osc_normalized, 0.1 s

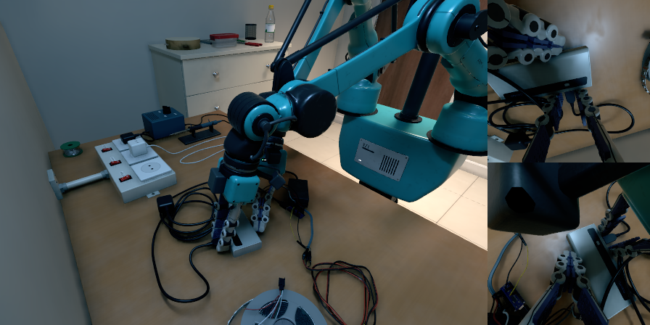R 711 33 23, 42 37 -83, 65 -76 -1, 0. L 799 16 25, 24 -5 -97, 25 97 1, 25. Camera 989 329 429, -52 -67 -53, -79 61 1

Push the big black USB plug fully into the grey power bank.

[0.000, 0.000, 0.000, 0.000, 0.000, 0.000, 1.00, 0.000, 0.000, 0.000, 0.000, 0.000, 0.000, 0.56]
